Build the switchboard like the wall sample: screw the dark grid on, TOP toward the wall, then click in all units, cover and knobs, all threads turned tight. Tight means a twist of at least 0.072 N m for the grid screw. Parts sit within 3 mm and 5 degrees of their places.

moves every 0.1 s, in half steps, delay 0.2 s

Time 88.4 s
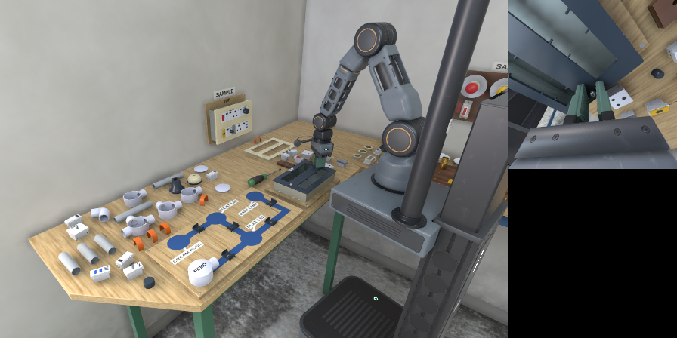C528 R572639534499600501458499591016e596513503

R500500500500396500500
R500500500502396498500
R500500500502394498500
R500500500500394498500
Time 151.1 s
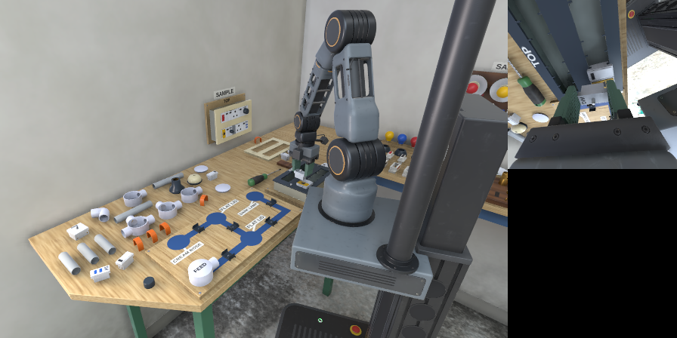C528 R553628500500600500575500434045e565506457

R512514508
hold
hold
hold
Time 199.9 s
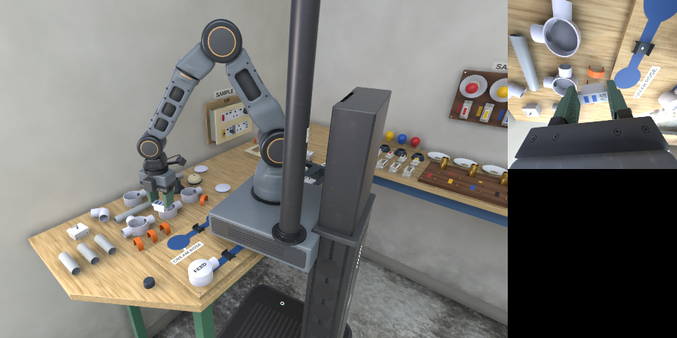C528 R436627450500600499589500454045e486509453

R562502606500572500500
R562502606502574498500
R562500606502574498500
R562500606502574498500
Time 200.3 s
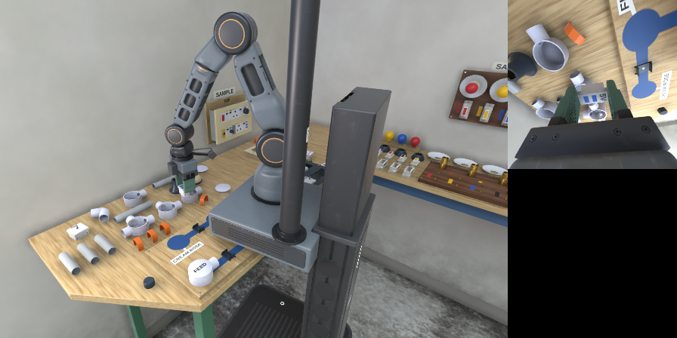C528 R450627473500600499552500414045e494506461

R562502604502574500500
R564502602502574500500
R570500596502576498500
R578500590500576498500
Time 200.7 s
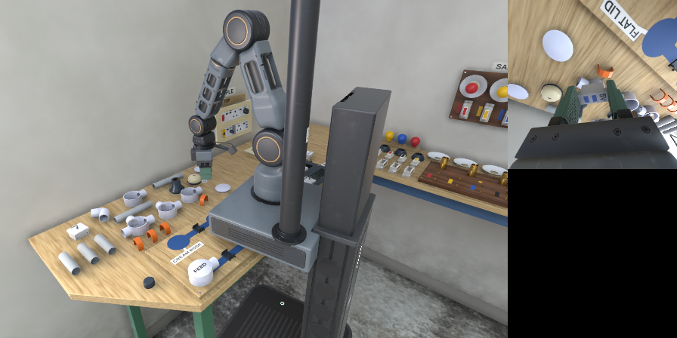C528 R464627496499600500498500400045e500505469

R586500584500574500500
R594500578502574500500
R602500568502574498500
R608500558502574498500
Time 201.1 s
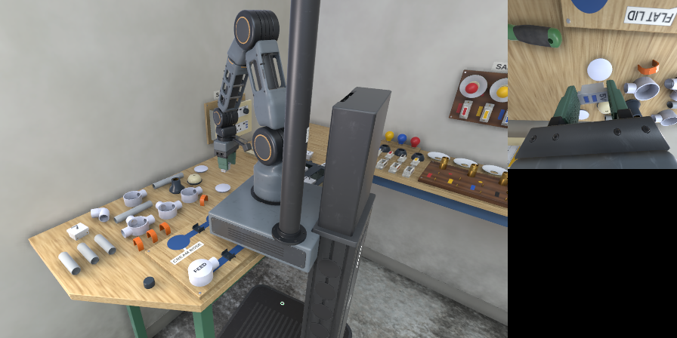C528 R480627512499600499450499413045e505505475

R614500546500574498500
R618500536500572498500
R620500526500570498500
R622500516500568498500
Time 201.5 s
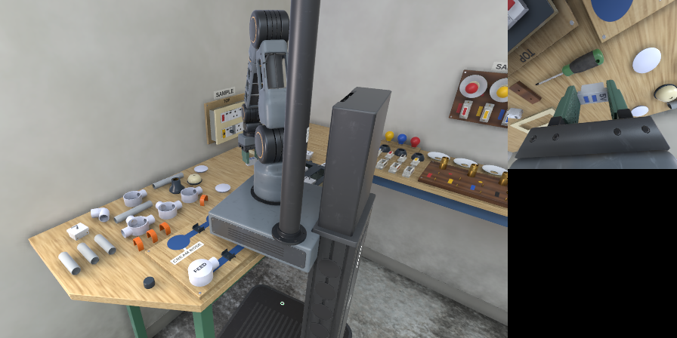C528 R504627523499600499412499453045e514505479

R622502504500566498500
R622502498500566498500
R624500494500564498500
R624500492500560498500
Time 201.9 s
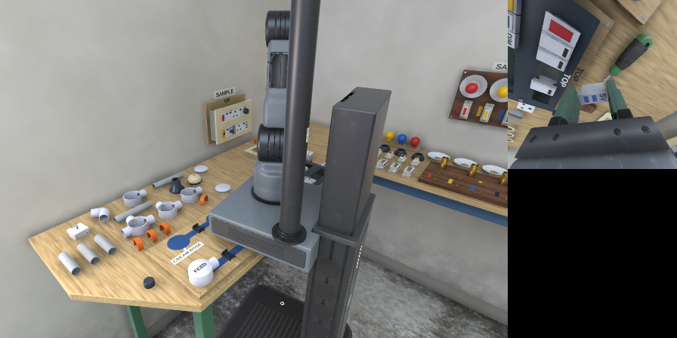C528 R534627525499600500400499509045e526505480

R624500492500556498500
R620500494500554498500
R606502494500544498500
R586506496498534498500
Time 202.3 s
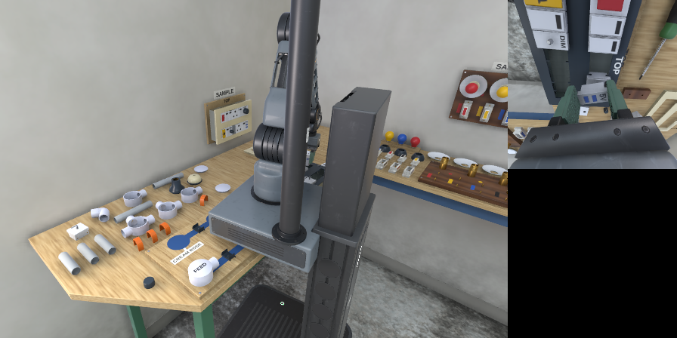C528 R560627523499600500413499550045e537507481

R556516498498520498500
R530522500
R512516500
hold
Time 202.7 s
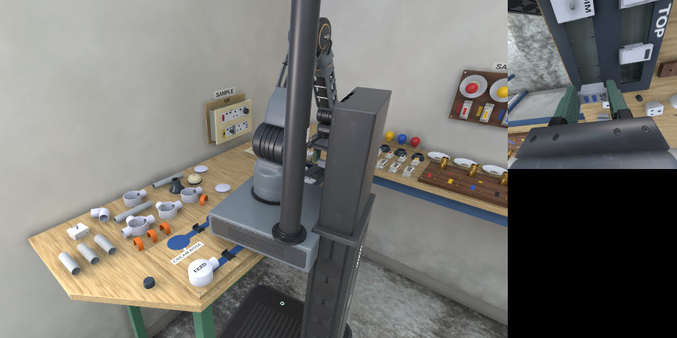C528 R573630522500600500423500563045e544510484

hold
hold
R498506500
R496512500500498500500
R496516502
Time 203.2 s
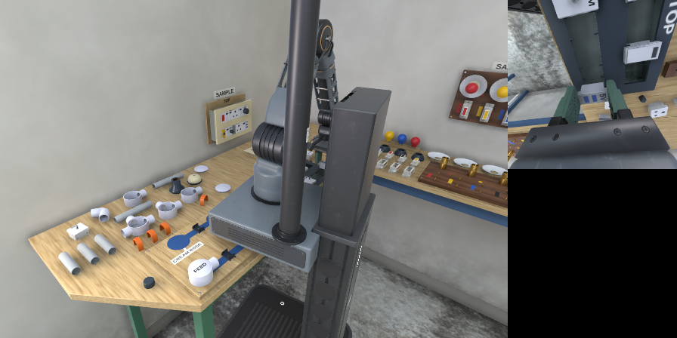C528 R574631522500600500423500563045e545511485

R500516502
R500510500
hold
hold
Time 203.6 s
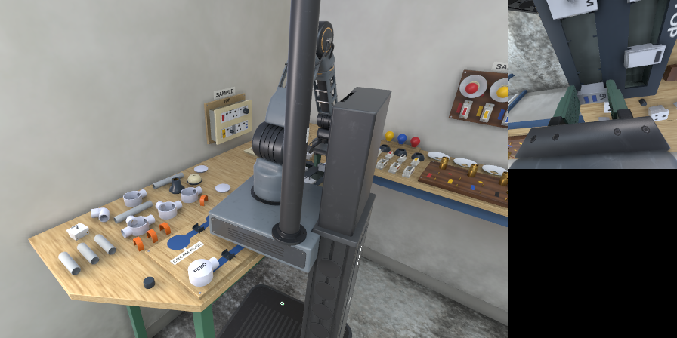C528 R573634522500600500422500563045e546512486

R500510500
R500522500
R500526500
R500524500
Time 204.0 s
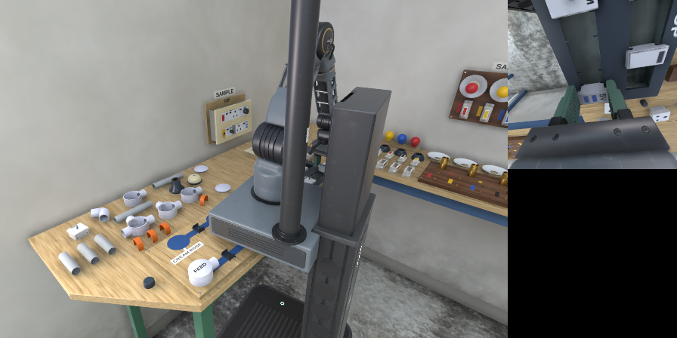C528 R573636522500600500422500563045e547513488

R498524500
R498530500
hold
hold
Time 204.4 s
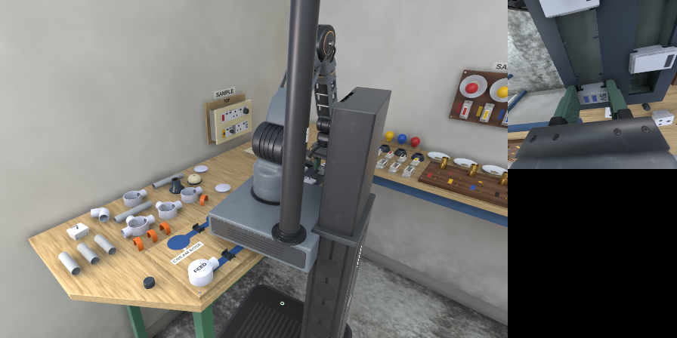C528 R573638522501600500422500563045e548514489

R498520498
R498508498498500502510
R498502498498500502509
R498498498
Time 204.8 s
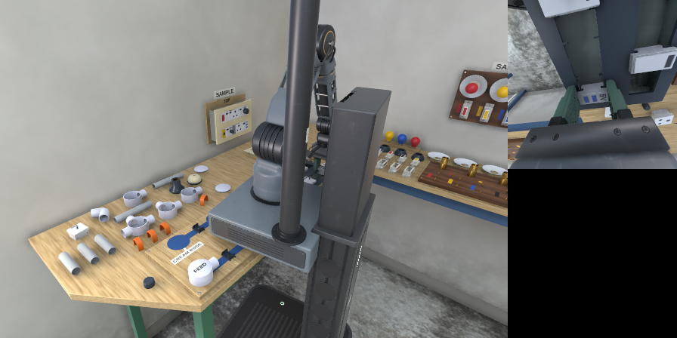C528 R573638522501600501422500563045e548514489

R498496498
hold
hold
hold
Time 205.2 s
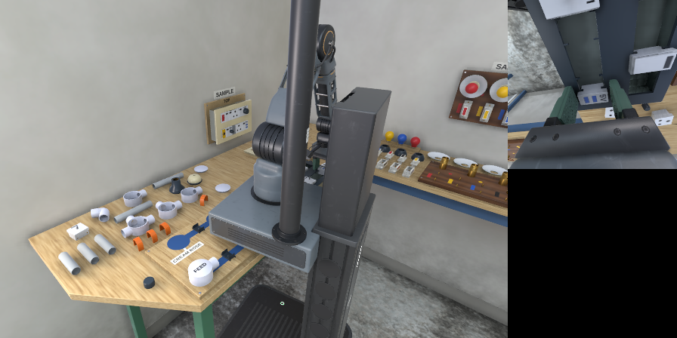C528 R573638522500600500422500563054e547514488

hold
hold
R500482502
R504466506
R520470526500502500500
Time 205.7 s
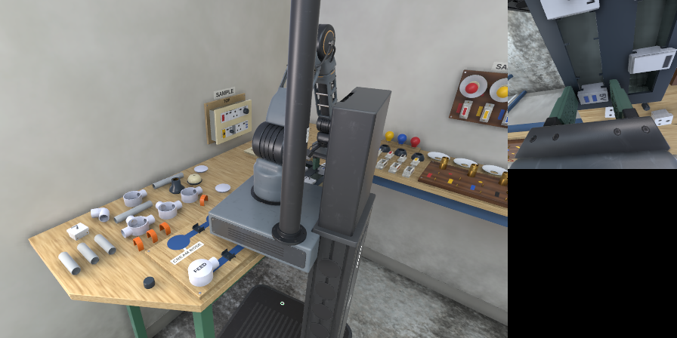C528 R573638522500600500422500563054e547514488

R542482552500506500500
R558494576500512500500
R568498588500516500500
R570500590500518500500
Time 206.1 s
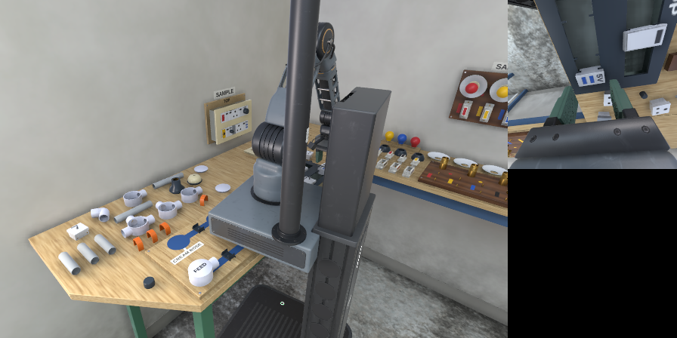C528 R578632528500600500423500564054e547513488

R572500590500518500500
R572500592502518500500
R568504588502516498500
R552522568500510498500
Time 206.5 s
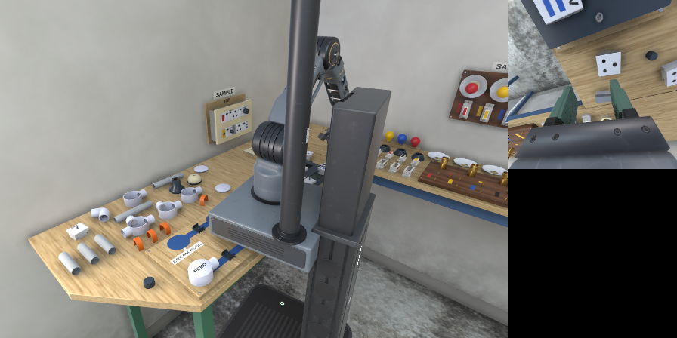C528 R594631547500600499432500574054e555524498

R534538544
R518542522502502500500
R506536506
R500520500
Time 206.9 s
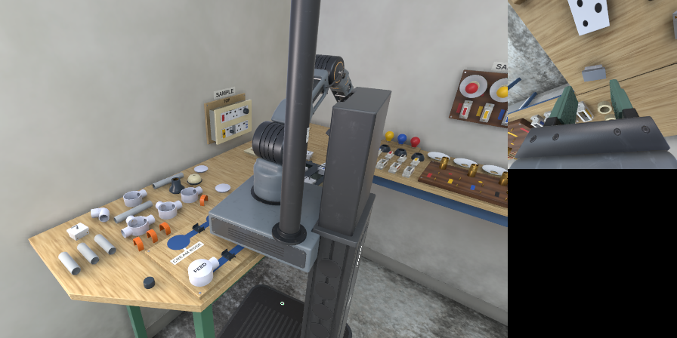C528 R605636562500600499439501579054e562538507

hold
hold
hold
R498512502
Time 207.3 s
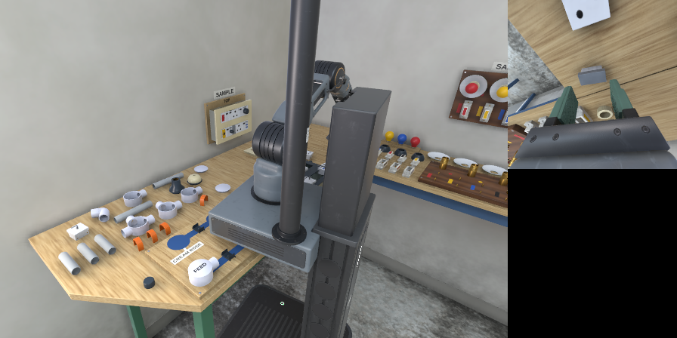C528 R606641563500600500439500579054e564542509

R496526502500498500500
R496530502
R500526500
R500520500
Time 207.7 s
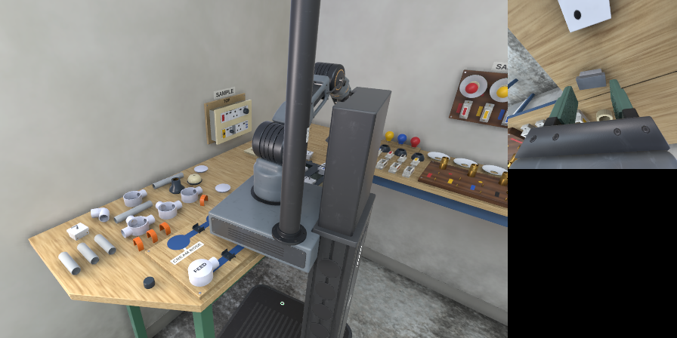C528 R606644563500600500438500579054e564543509

R500512500
hold
hold
R500500500500500500478
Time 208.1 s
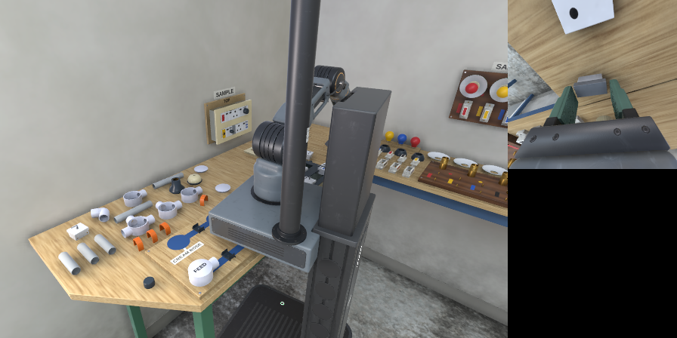C528 R606648563500600500438500579054e565546510

hold
hold
hold
hold
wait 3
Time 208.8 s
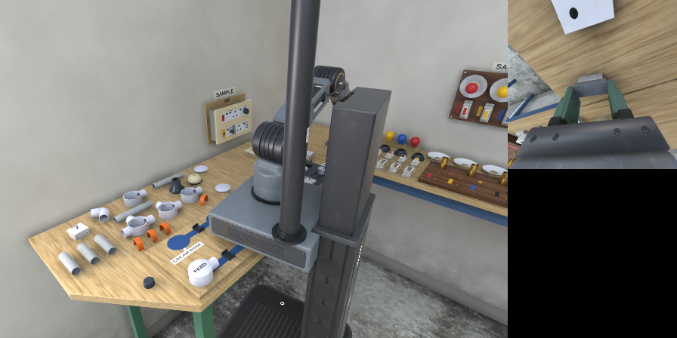C528 R606648563500600500438500579045e565546511

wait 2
R500484500
R500464498
R496442496
R490430488
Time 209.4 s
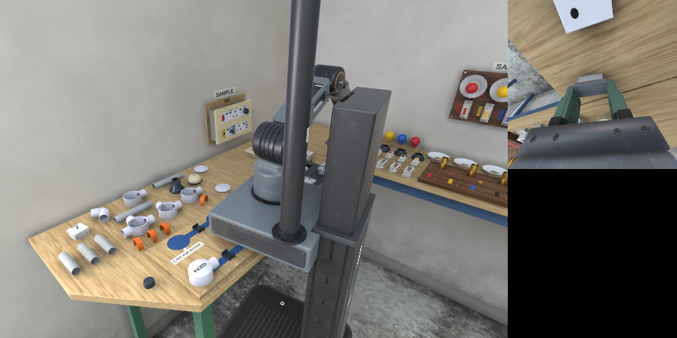C528 R606644563500600500438500579045e564543510

R472430464500498500500
R454440438500496500500
R440462422498494500500
R432484414498490500500
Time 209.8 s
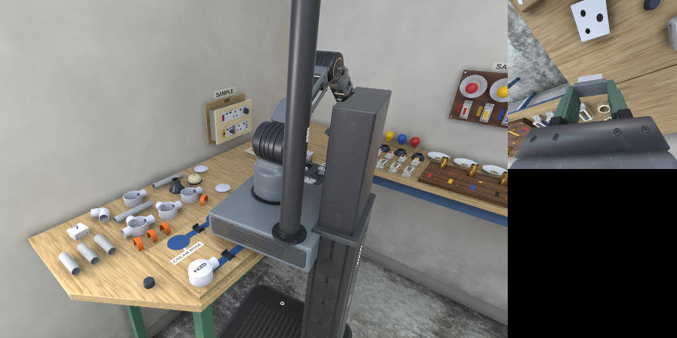C528 R600630556500600501437500578045e558529502

R430496412500488500500
R430500410500488500500
R430502410498488502500
R430502410498486502500
